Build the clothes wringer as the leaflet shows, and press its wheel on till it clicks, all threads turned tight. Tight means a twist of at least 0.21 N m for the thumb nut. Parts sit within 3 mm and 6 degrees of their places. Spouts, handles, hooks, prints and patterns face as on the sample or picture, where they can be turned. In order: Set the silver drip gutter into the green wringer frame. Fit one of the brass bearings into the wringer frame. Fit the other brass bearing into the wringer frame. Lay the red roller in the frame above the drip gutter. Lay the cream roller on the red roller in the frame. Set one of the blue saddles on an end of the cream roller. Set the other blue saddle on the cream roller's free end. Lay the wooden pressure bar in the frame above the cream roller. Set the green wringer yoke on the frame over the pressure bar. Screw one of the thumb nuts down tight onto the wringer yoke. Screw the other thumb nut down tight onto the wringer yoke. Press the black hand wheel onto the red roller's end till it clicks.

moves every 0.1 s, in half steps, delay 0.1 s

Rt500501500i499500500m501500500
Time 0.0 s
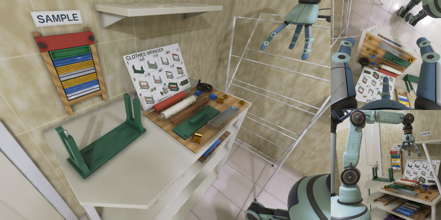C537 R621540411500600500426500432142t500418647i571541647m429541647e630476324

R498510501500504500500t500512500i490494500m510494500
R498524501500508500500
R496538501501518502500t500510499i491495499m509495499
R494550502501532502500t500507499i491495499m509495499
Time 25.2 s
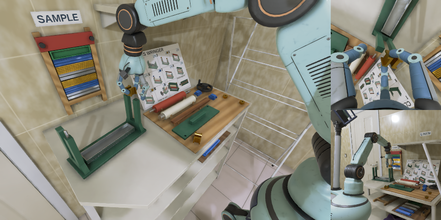C537 R470578386488599509423485562049t500444647i520506645m480507645e552497338

R502510499
R500510500
R501508502
R500508500
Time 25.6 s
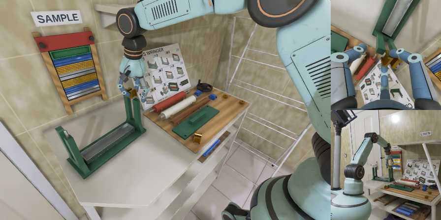C537 R471580386489599510423485562049t500444647i520506645m480507645e551498338

R500508500
R500508500
R500508500
R500508500
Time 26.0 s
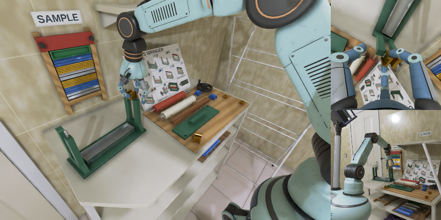C537 R471582386489599510423485562049t500444647i520506645m480507645e551498339

R500508500
R502506499
hold
hold
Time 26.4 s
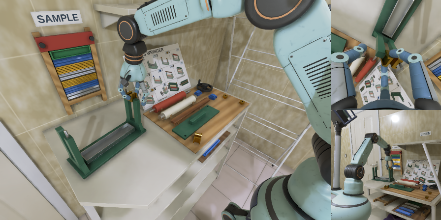C537 R471584386489599510423485562049t500444647i520506645m480507645e551498339

hold
R503510497501500502500
R505522496504500505500
R505526496509500511500
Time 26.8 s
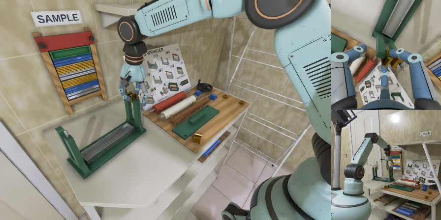C537 R471585386489599510423485562049t500444647i520506645m480507645e551498339

R505526496512500518500
R505530496517500525500
R506532498521500527500
R506534498523500528500
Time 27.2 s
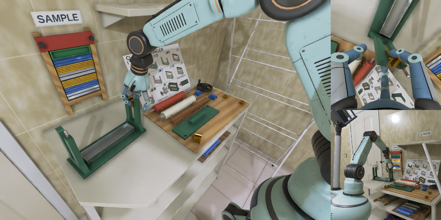C537 R471591386477595519426470560050t500444647i520507645m480508646e555494336

R506534498521500527500
R504526499518500522500
R503518500513500516500
R503514503511502514500
